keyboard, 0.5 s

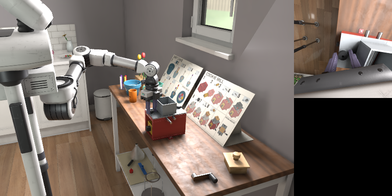R 19 570 1190, -1 100 0, 73 1 68, 35. Base. Camera 716, 0 39 92, 100 1 0

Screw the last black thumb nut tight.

> e7 x35
